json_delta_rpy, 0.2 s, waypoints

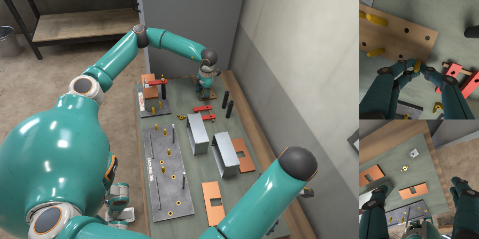R 613 -206 197, 0 0 -100, -27 -96 0, 126, tips 0 -75 146, 12 74 147, -12 74 147. L 549 368 45, -3 8 -100, 35 -93 -9, 0, tips 0 8 145, 12 -14 147, -12 -4 146. Base. Camera 350 -397 854, 8 61 -79, 99 -11 1

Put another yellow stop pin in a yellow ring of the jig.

{"left": {"position": {"x": 0.0, "y": 0.0, "z": 12.0}, "thumb": {"thumb_x": 0.0, "thumb_y": -10.0, "thumb_z": -5.0}, "index": {"index_x": 0.0, "index_y": 10.1, "index_z": -4.2}, "middle": {"middle_x": 0.0, "middle_y": 4.3, "middle_z": -3.1}}, "base": {"forward": -0.1, "left": 0.2, "turn_left": 0.0}}
